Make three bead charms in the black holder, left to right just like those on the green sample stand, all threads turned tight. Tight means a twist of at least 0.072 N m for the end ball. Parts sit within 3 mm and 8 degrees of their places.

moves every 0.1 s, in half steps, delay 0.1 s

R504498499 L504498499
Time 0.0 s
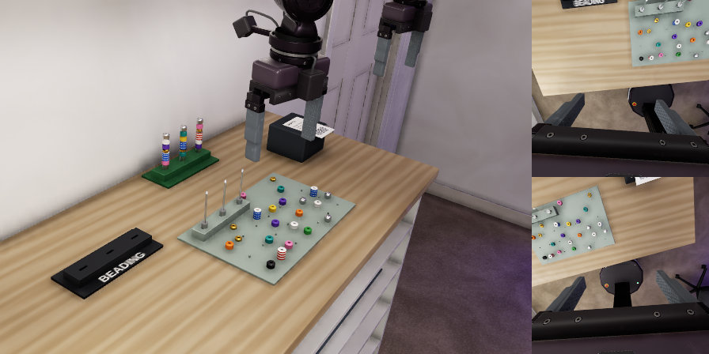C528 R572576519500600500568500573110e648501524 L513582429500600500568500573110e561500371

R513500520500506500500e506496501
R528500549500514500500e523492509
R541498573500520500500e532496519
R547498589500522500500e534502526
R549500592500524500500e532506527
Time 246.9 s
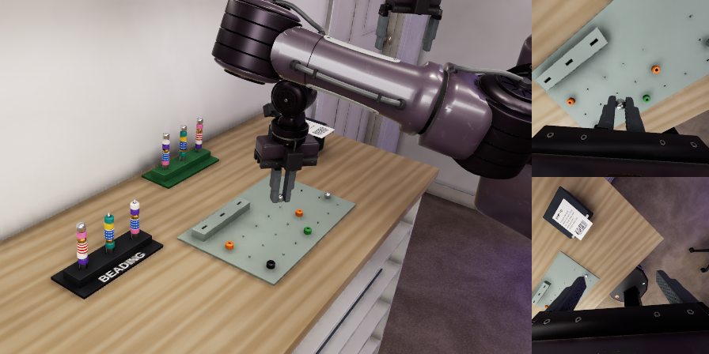C528 R585575562500600500597500524110e650503522 L517635482500600501593500536014e501541413

L406478452498448501500e497484452
L406478452500446500500e499486455
L407476454500446500500e499494462
L406476452498448501500e499500469
L406478452498448501500e500500478
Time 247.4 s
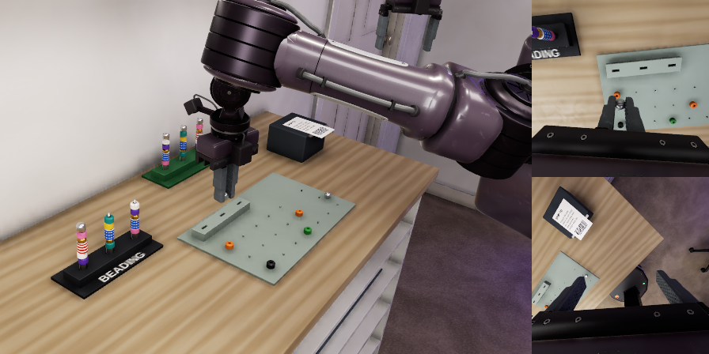C528 R585575562500600500597500524110e650503522 L491629469501600500563499577014e500538398

L407478454499448503500
L409476453499448503500
L409476453500448500500
L410478454500450500500
L416480457498454501500
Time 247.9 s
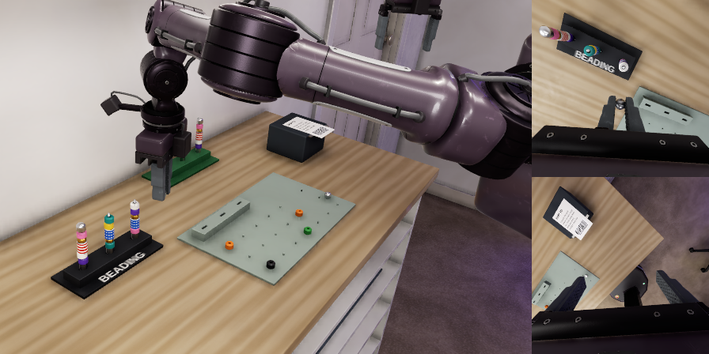C528 R585575562500600500597500524110e650503522 L464623456500600500518500598014e500539393

L432482466499462503500
L450486476499470503500
L473498484498482501500
L490508492500492500500
L499506498e501500512
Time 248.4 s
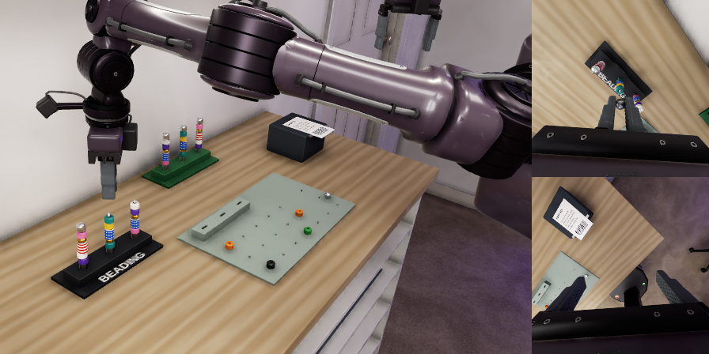C528 R585575562500600500597500524110e650503522 L446620448500600500485500599014e499540397

Le501498512
hold
hold
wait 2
L506498498
L509498499
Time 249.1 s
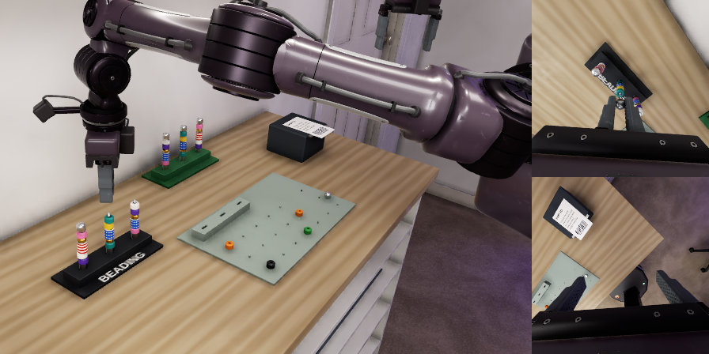C528 R585575562500600500597500524110e650503522 L446621448500600500484500599014e499539397

L507496500
hold
hold
hold
L503516498
L503532498
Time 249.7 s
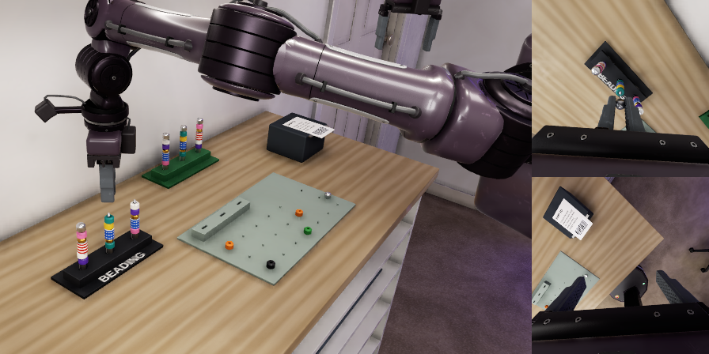C528 R585575562500600500597500524110e650503522 L446621448500600500484500599014e499539397

L502530499
L502522499
L504516499
L504510499
L504504499
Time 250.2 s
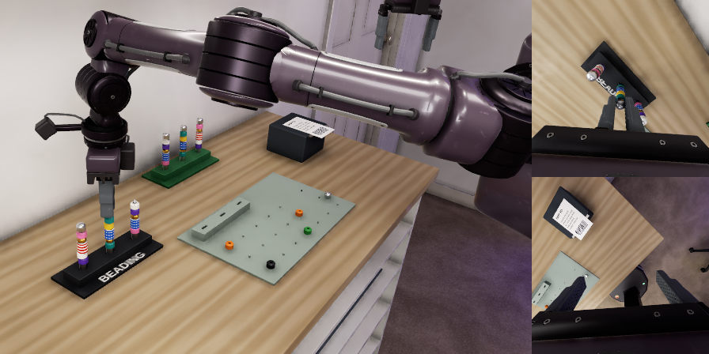C528 R585575562500600500597500524110e650503522 L446629447500600500484500599014e499543397

hold
hold
hold
L504500499500544500500
L504500499500588500500e503486515
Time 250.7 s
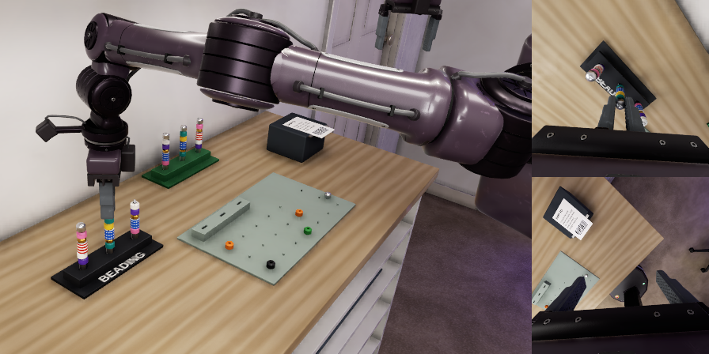C528 R585575562500600500597500524110e650503522 L446629447500600500488500599014e499543398

L504500499500602500500
L504500499500604500500
L504500499500604500500
L504500499501604502500
L504500499501606502500
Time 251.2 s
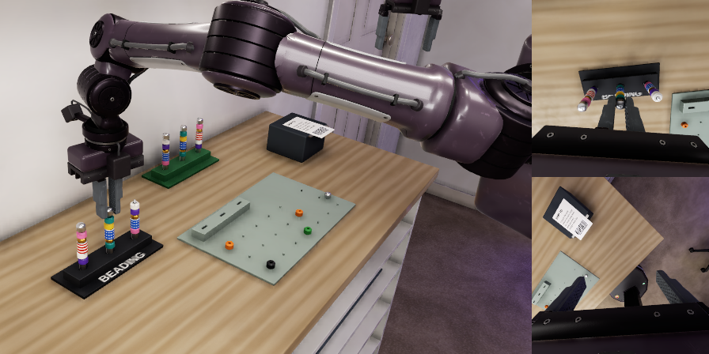C528 R585575562500600500597500524110e650503522 L446629448500600500575500566014e499539399

L504500499500606500500e499506513
L504500499500604500500
L504500499500602500500
L504500499500604500500e499506510
L504500499500606500500
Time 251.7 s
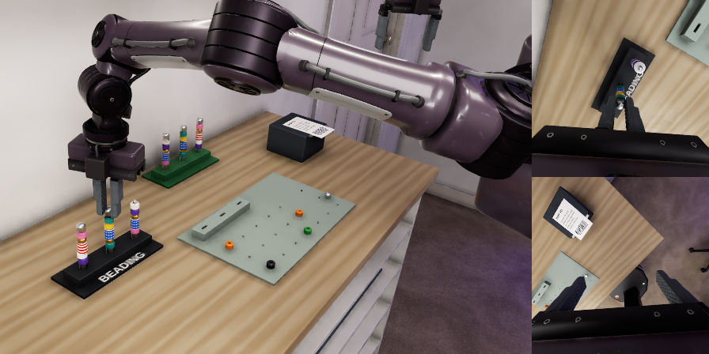C528 R585575562500600500597500524110e650503522 L446629448500600500596500472014e500538399

L503500498500604500500
L503500498501602502500e500500507
L503500498501602502500e499506506
L503500498500604500500
L503500498500604500500e499506510
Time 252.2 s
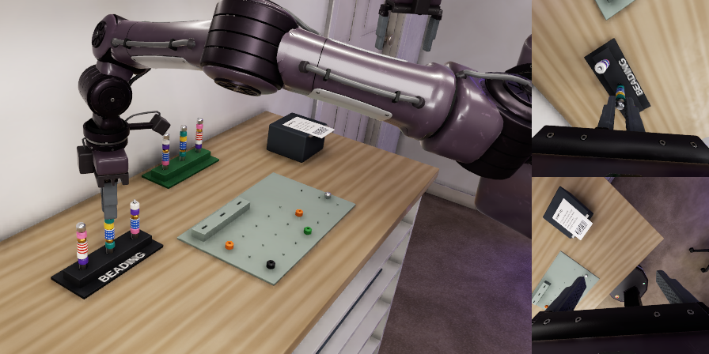C528 R585575562500600500597500524110e650503522 L446629448500600500529500404014e499538398

L503500498501604502500
L503500498501604502500e498504508
L503500498500604500500
L503500498500602500500e499504510
L504500499500604500500
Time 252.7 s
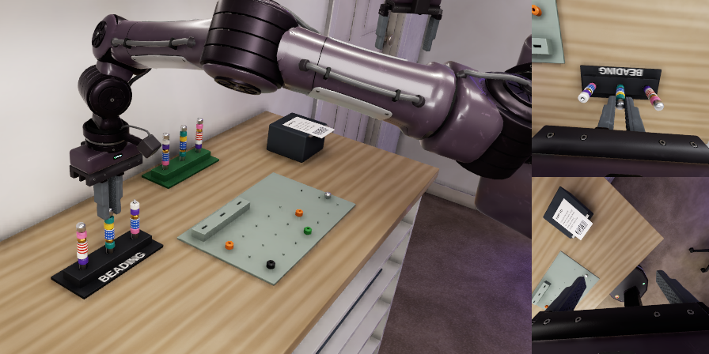C528 R585575562500600500597500524110e650503522 L446629447500600500436500424014e500538399

L503500498500604500500e499504510
L503500498500604500500e498510511
L503500498500602500500
L504500499500604500500e499504513
L504500499500604500500
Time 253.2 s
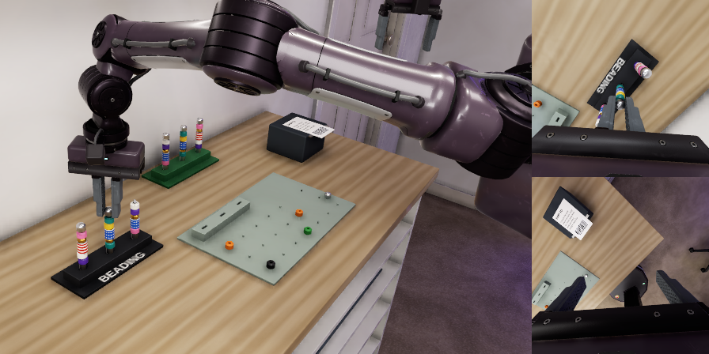C528 R585575562500600500597500524110e650503522 L446629447500600500401500512014e500538398

L503500498500596500500
L503500498500560500500
L504500499499520498500
hold
hold
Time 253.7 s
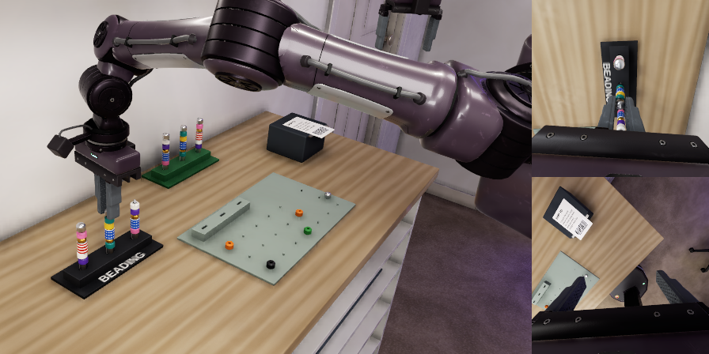C528 R585575562500600500597500524110e650503522 L446629447500600500423500563014e500537399

L503500498500500500510
L503500498500500500508
hold
hold
hold
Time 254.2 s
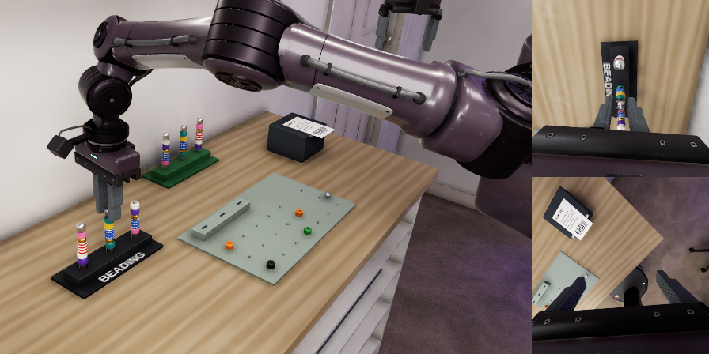C528 R585575562500600500597500524110e650503522 L446630447500600500423500564024e500537399

hold
L504494499500496500500
L504492499500484500500
L506490501500464500500
L504494499500432500500
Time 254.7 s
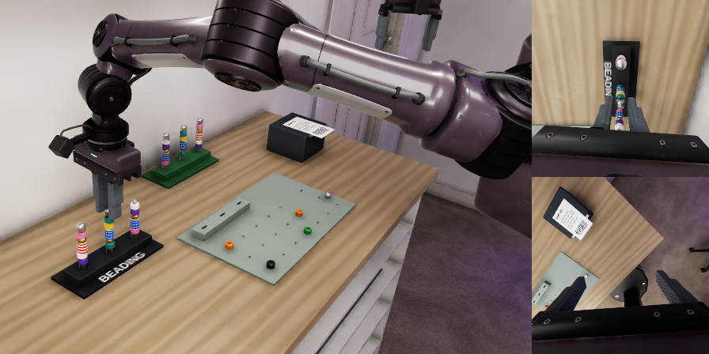C528 R585575562500600500597500524110e650503522 L446629448500600500417500556022e500537399

L504498499500404500500
L503498498500394500500
L503498498500392500500
L504498499498392501500
L504498499498390501500
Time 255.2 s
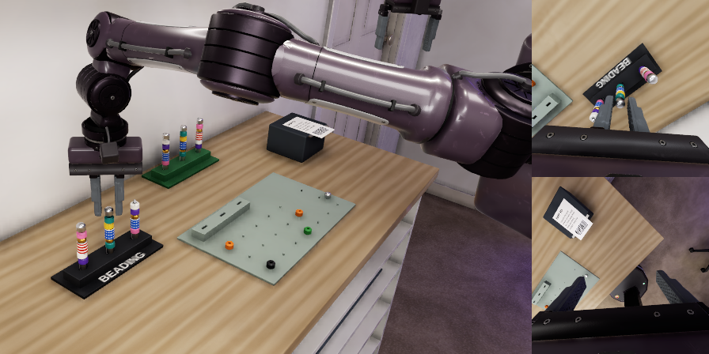C528 R585575562500600500597500524110e650503522 L446629447501600500405501468022e499541398

L504496499501390502500
L504498499501392502500e499506506
L503498498500392500500
L504496499500392500500e500500514
L504498499500392500500
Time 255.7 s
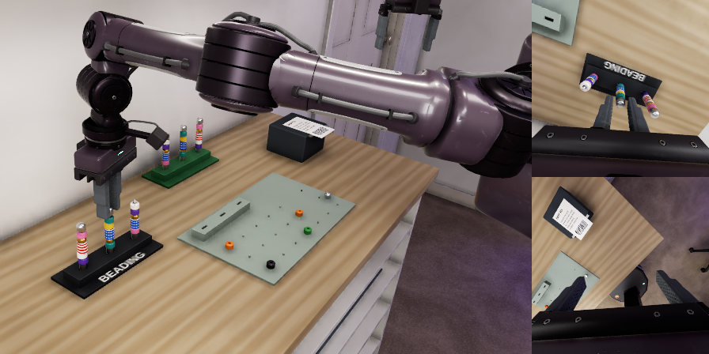C528 R585575562500600500597500524110e650503522 L446628447500600500481500402022e499544397

L504496502500392500500e501500512
L505498497500390500500e501494512
L504496499500390500500
L503498498500392500500e499504513
L503500498498392501500
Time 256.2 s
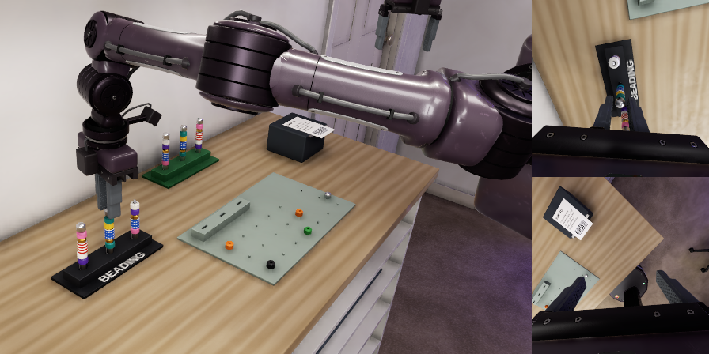C528 R585575562500600500597500524110e650503522 L446628448500600501575500434022e499544397

L504498499500392500500e499502513
L504498499500390500500
L503496501500390500500e501500512
L505498497500392500500e500498514
L504496499500392500500e501498512
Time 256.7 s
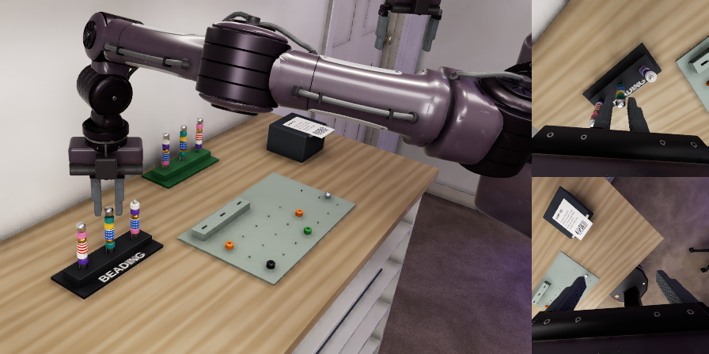C528 R585575562500600500597500524110e650503522 L446629447500600500595500532022e499544397

L504498499500390500500
L504498499500390500500e499506513
L503498498500392500500e501498512
L504498499500392500500
L504498499500398500500
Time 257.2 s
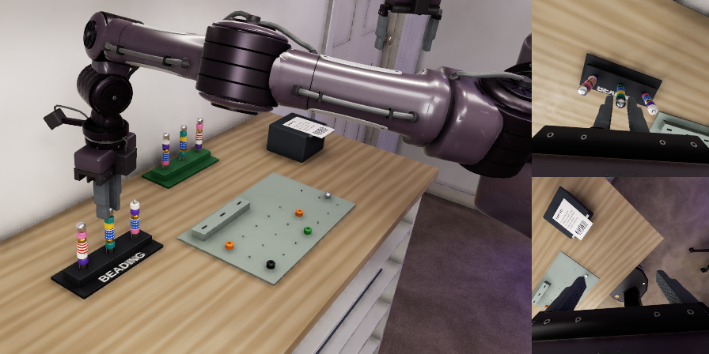C528 R585575562500600500597500524110e650503522 L446628448500600500520500598022e499544397

L503498498500438500500
L503498498500480500500
L504496499
hold
hold
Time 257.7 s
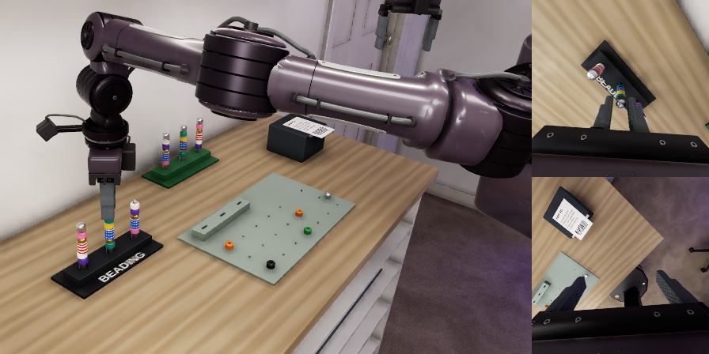C528 R585575562500600500597500524110e650503522 L446628448500600500482500598022e498545397

hold
L504498499500500500487
hold
L503498498
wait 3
L504498499501508502494
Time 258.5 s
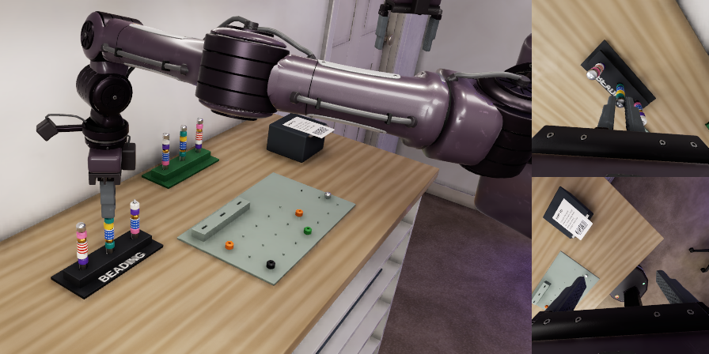C528 R585575562500600500597500524110e650503522 L446628448500600500482500598014e498545397

L504500499501524502504e501492512
L504500499500550500500
L504500499500582500500
L503500501500602500500
L503500501500608500500
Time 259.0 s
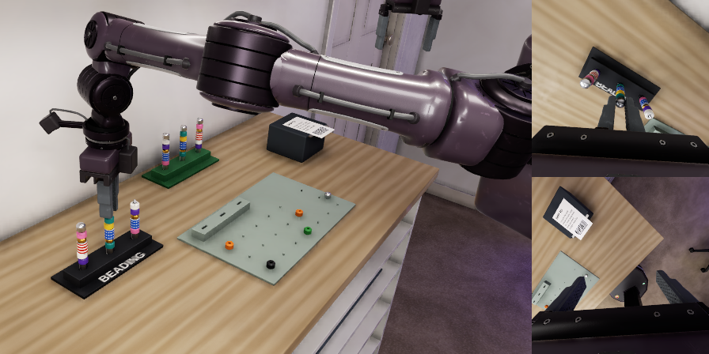C528 R585575562500600500597500524110e650503522 L446628447500600500521500598014e499543397

L504500499500610500500e503484515
L504500499501610502500
L504500499500610500500
L503500498500608500500
L503500498500608500500
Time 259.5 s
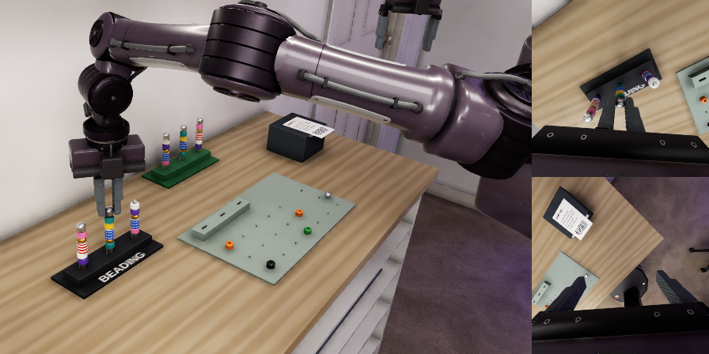C528 R585575562500600500597500524110e650503522 L446629448500600500595500531014e499540398

L503500498500608500500
L504500499500608500500e501500512
L504500499500610500500
L503500498500610500500e499506510
L503500498501610502500
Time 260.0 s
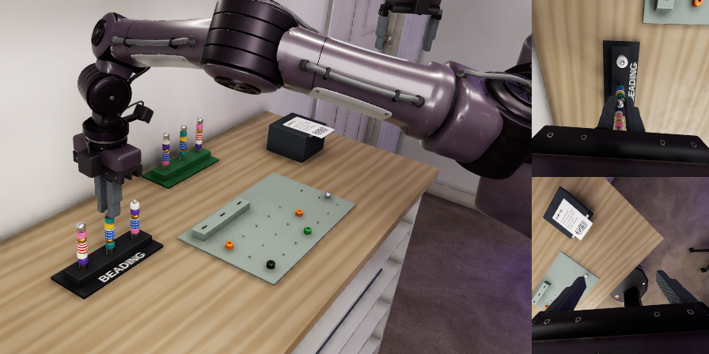C528 R585575562500600500597500524110e650503522 L446629448501600500575500434014e500538399

L504498499501608502500e498504508
L503498501500608500500e499508513
L503498501500610500500
L504498499500608500500e501500512
L504498499500608500500
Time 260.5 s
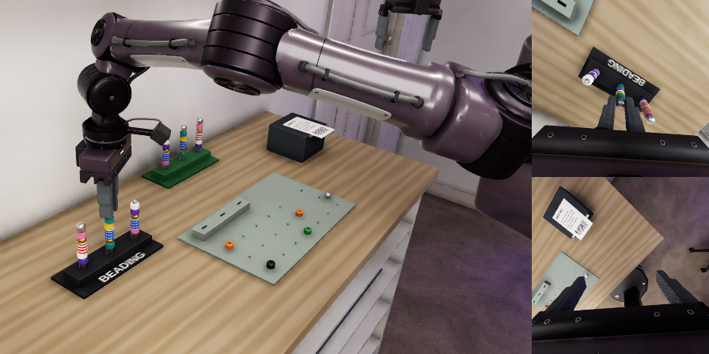C528 R585575562500600500597500524110e650503522 L446629448500600500480500402014e500538399

L503498498502610499500e499504510
L504498499502610499500e498508508
L504498499500608500500
L504498499500608500500e499506510
L504498499500610500500
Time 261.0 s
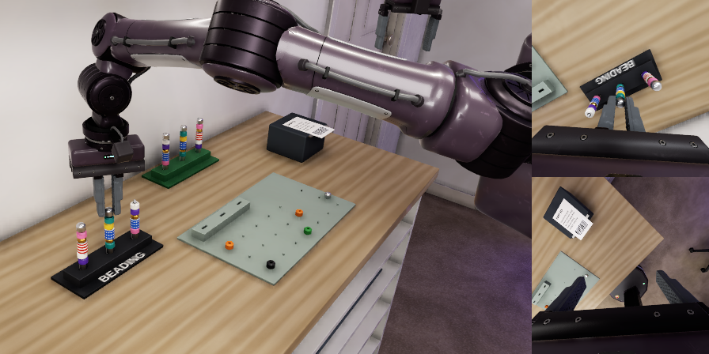C528 R585575562500600500597500524110e650503522 L446629448500600499405500468014e500537399

L503498498502610499500e499504510
L503498498500608500500
L503498498500584500500
L504498499500540500500
hold
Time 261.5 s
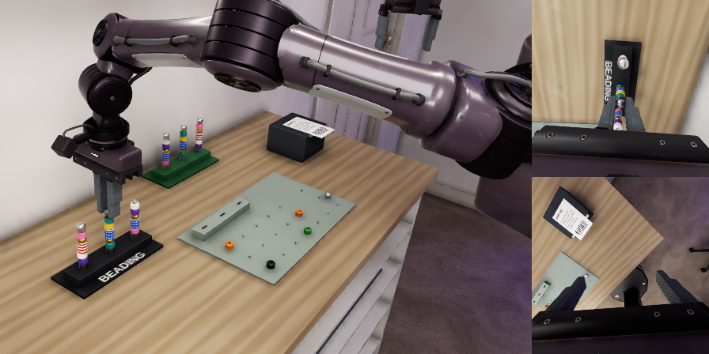C528 R585575562500600500597500524110e650503522 L446629448500600500420500560014e500537399

hold
L503498498500500500510
L503498498500500500508
hold
hold
L504498499500496500500
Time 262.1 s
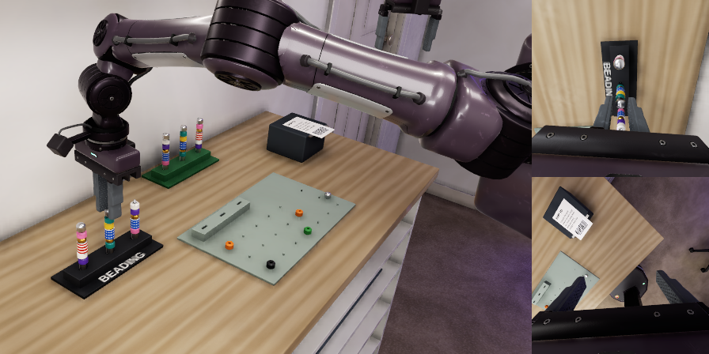C528 R585575562500600500597500524110e650503522 L446629447500600500423500563024e500537399

L504496499500484500500
L503496501500464500500
L504498499500432500500
L504498499500406500500
L503498498498394501500
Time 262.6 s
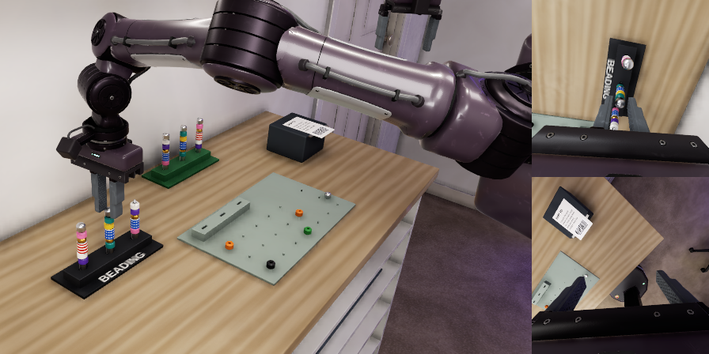C528 R585575562500600500597500524110e650503522 L446629448500600500407500538022e499538399

L503498498498392501500
L504498499500392500500
L504498499500392500500
L504498499500390500500
L504496499500390500500e500504507
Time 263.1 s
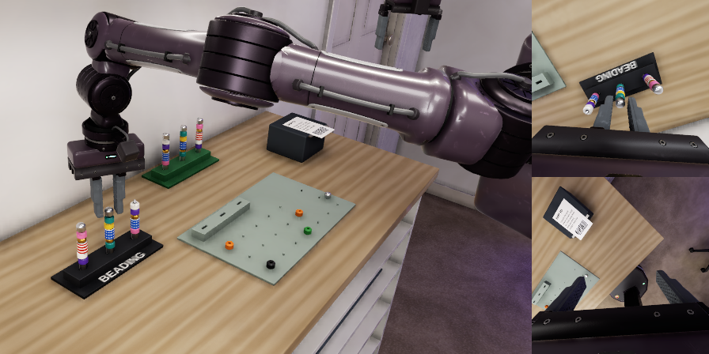C528 R585575562500600500597500524110e650503522 L446629448501600500420500440022e499543398

L503498498498392501500
L504496499498392501500e501500512
L504498499500392500500
L503496501501392502500e500500507
L503500498500390500500
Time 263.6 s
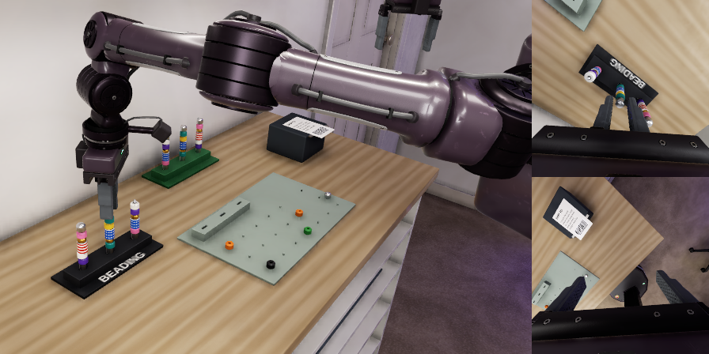C528 R585575562500600500597500524110e650503522 L446628448501600500511500401022e499544397

L504496499500390500500e501498512
L505498497500392500500
L504496499498392501500e499504510
L503500498500392500500e500496514
L504498502500392500500
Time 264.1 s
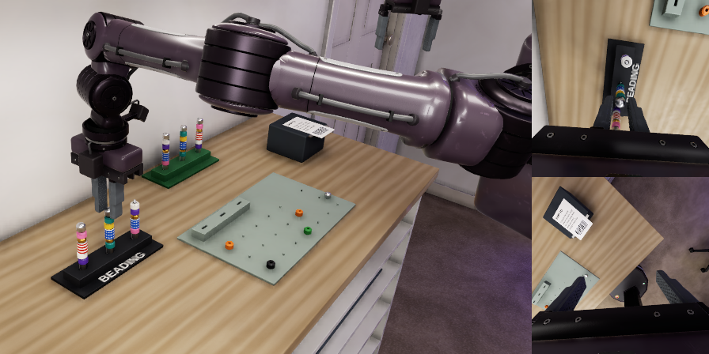C528 R585575562500600500597500524110e650503522 L446629447500600500592500460022e499544397

L504496499500392500500e499506513
L503498498500390500500e499504510
L503498498500390500500e501498512
L504498499500392500500
L506496501500392500500e501500512
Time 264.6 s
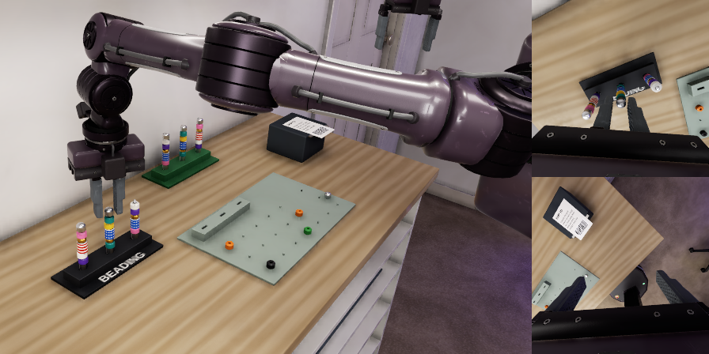C528 R585575562500600500597500524110e650503522 L446629447500600500580500560022e499544397

L505498497500390500500
L504496499500390500500e499506510
L503498498500400500500
L504498499500438500500
hold
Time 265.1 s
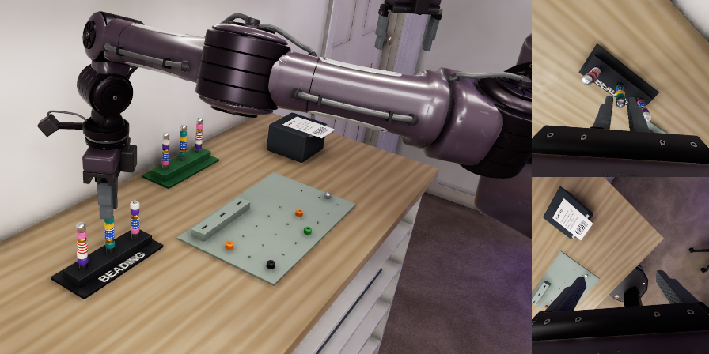C528 R585575562500600500597500524110e650503522 L446628448500600500491500600022e498545397

hold
hold
L503496501500500500487
hold
hold
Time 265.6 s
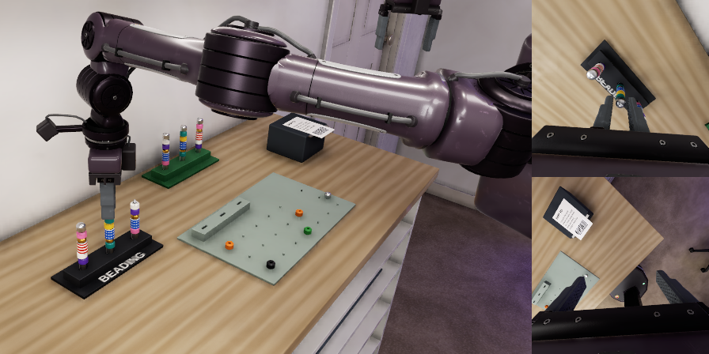C528 R585575562500600500597500524110e650503522 L446628448500600500482500598022e498545397

hold
hold
hold
L503498498500508500500
L503500498500524500494
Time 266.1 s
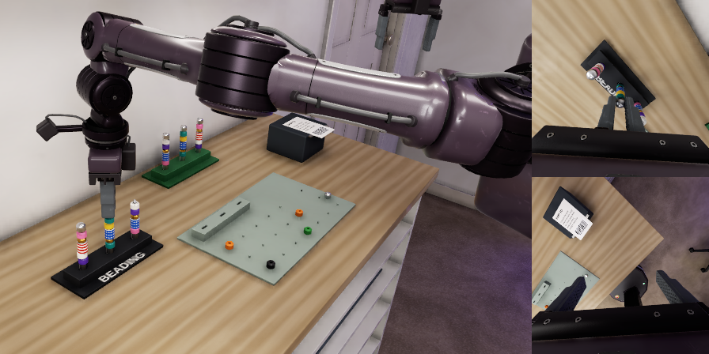C528 R585575562500600500597500524110e650503522 L446629448500600500483500598014e498545397

L504500499501552502504
L504500499501584502500e501490509
L504500499500602500500
L504500499498608501500
L504500499498610501500e503486515
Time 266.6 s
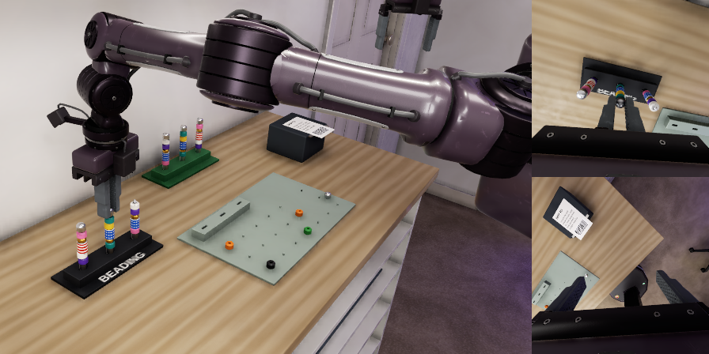C528 R585575562500600500597500524110e650503522 L446629448500600500550500587014e499543397

L503500498500608500500
L503500498500608500500
L503500498500610500500
L504500499500610500500
L504500499500608500500
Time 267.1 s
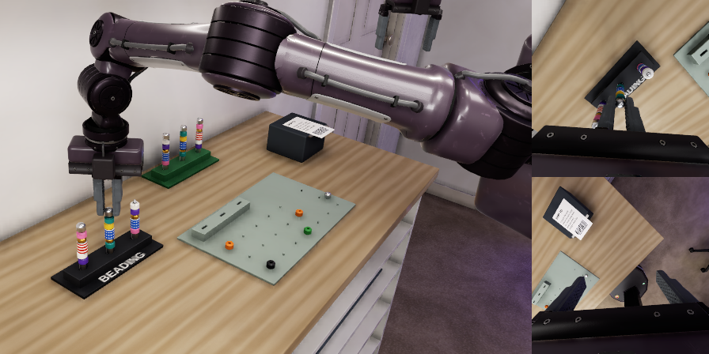C528 R585575562500600500597500524110e650503522 L446629448500600500600500500014e499540398

L503500498500608500500
L503500498500608500500e501500512
L504500499500608500500e499506510
L503500498500608500500e499506510
L503500498500610500500e499506510
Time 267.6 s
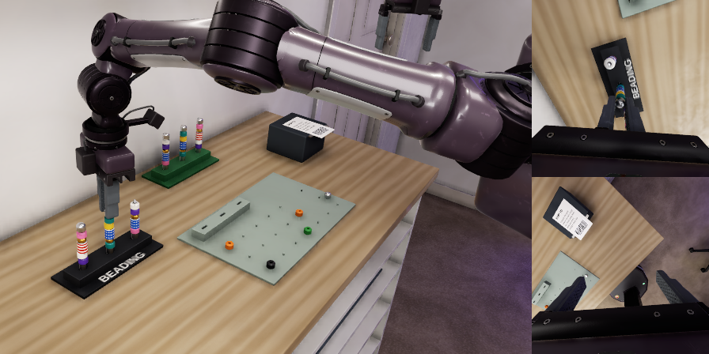C528 R585575562500600500597500524110e650503522 L446629448501600500551500414014e500538399

L503500498501610502500
L504500499500608500500e501502512
L504500499500608500500e499506510
L504500499500610500500
L503500498500610500500e499504510
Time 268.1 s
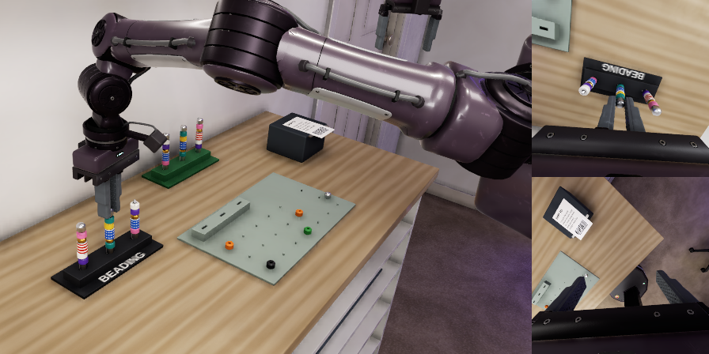C528 R585575562500600500597500524110e650503522 L446629448500600500451500413014e500538399

L504500499500608500500
L504500499500608500500e499506510
L504500499500610500500e498510508
L503498498502610499500
L503498498502608499500
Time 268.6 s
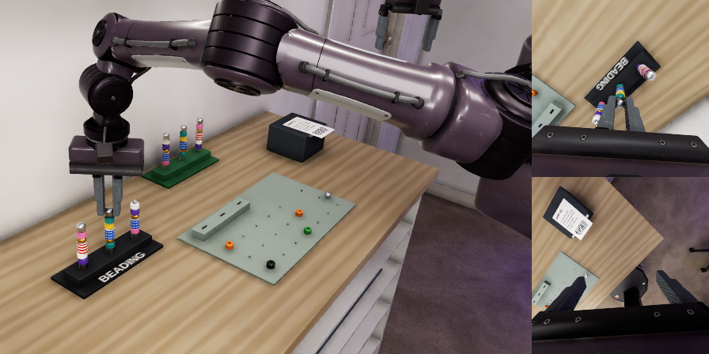C528 R585575562500600500597500524110e650503522 L446629448500600500400500499014e500538399

L504498499500608500500e499504513
L504498499498584501500
L504498499500540500500
hold
hold
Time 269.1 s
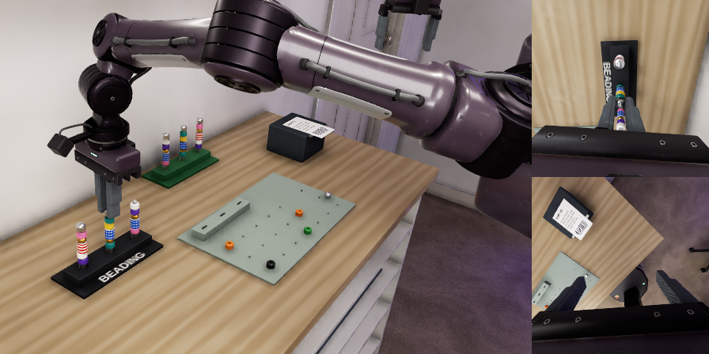C528 R585575562500600500597500524110e650503522 L446629448500600500423500564014e500538398

L503498498500500500510
L503498498500500500508
hold
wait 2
L504498499
L504498499500496500500
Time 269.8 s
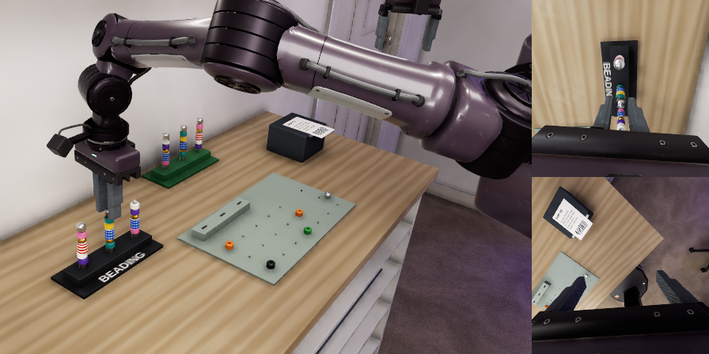C528 R585575562500600500597500524110e650503522 L446629447500600500423500564022e500538398

L504498499500484500500
L504496499500464500500
L504496499500432500500
L503498501500406500500
L502498499500394500500
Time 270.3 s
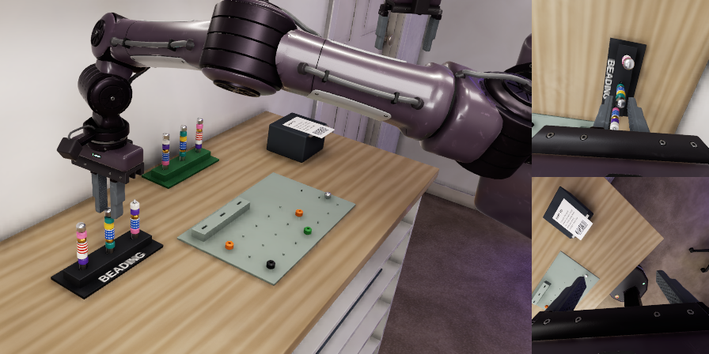C528 R585575562500600500597500524110e650503522 L446629448500600500407500538022e499539398

L503498498498392501500
L504498499498392501500
L504498499500392500500
L504498499500390500500e500508507
L503498498500390500500
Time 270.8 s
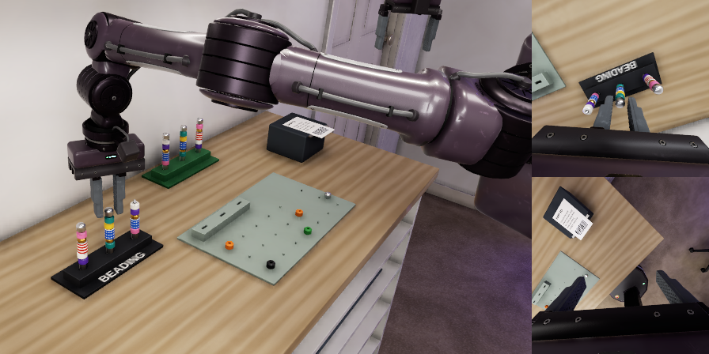C528 R585575562500600500597500524110e650503522 L446629448501600500420500440022e499544398

L504496499501392502500e499500510
L503498498498392501500
L504496499500392500500e499502510
L504498499500390500500
L504498499500390500500e501496512
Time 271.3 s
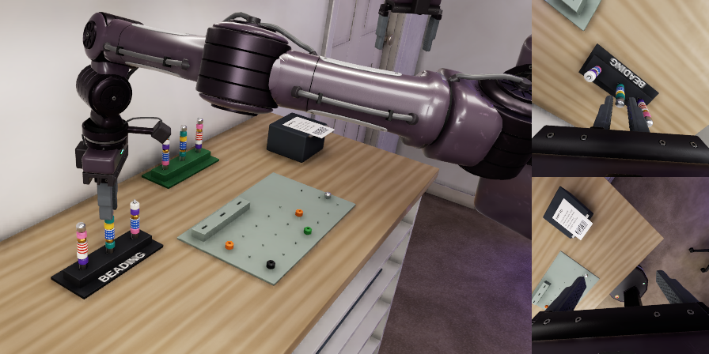C528 R585575562500600500597500524110e650503522 L446629448501600500511500401022e499544397

L504498499500392500500
L503496501498392501500e501502512
L503498498500390500500
L504496499500392500500e501498512
L505498497500392500500
